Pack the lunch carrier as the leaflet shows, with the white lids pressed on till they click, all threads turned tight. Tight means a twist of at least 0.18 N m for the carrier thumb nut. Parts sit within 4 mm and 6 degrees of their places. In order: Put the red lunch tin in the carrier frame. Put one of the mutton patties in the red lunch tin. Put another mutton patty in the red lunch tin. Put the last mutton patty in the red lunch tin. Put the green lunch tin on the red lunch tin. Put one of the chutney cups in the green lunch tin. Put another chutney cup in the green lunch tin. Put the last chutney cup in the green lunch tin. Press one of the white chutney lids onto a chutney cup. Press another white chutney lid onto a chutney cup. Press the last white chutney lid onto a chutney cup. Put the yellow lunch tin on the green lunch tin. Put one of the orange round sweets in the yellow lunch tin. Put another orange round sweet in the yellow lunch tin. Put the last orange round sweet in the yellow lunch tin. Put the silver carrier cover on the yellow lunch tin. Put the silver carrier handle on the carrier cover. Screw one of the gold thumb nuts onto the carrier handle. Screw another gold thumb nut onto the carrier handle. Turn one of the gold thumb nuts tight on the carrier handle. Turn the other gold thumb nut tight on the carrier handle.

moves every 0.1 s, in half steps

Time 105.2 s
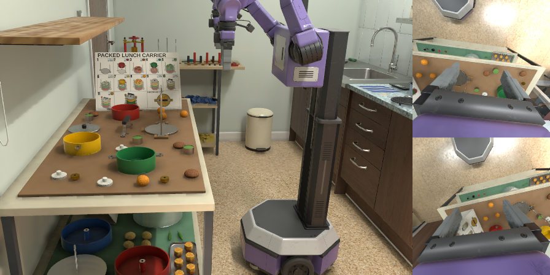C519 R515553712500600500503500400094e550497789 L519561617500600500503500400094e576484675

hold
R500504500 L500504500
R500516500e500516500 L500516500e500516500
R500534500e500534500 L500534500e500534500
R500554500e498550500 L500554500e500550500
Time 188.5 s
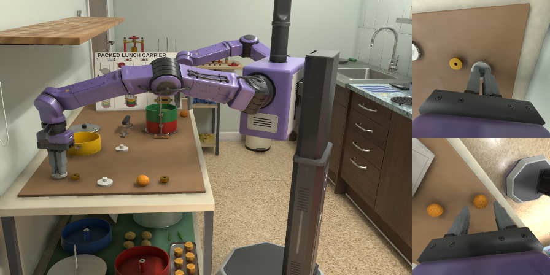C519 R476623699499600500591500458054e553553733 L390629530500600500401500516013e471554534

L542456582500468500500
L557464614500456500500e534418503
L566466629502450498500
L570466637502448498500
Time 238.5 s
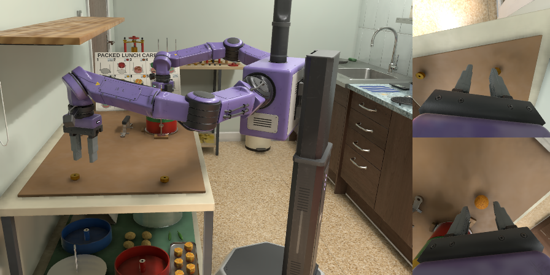C519 R453623689500600500564500577054e532555716 L416612513500600500404500527040e498570499

R500502502
R500516502
R500534502
R500548502
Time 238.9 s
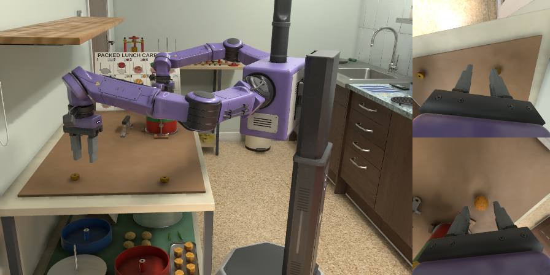C519 R453625690500600500564500577054e532556716 L416612513500600500404500527040e498570499

R500548502
R500534500
hold
hold
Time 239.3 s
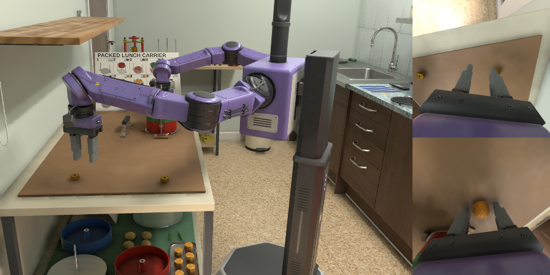C519 R453632690500600500564500577054e531560717 L416612514500600500404500527040e498570499

hold
R500500500500500500480
hold
hold
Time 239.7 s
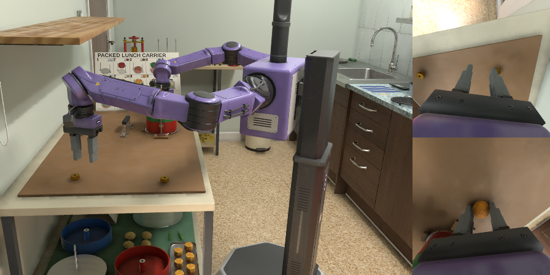C519 R453632690500600500564500577035e531560716 L416612514500600500404500527040e498570499

hold
hold
hold
R500472502
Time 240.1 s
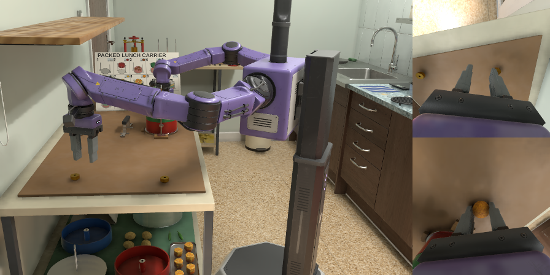C519 R453632690500600500564500577035e531560716 L416612514500600500404500527040e498570499

R500442502
R500398500
R502370500
R500348498
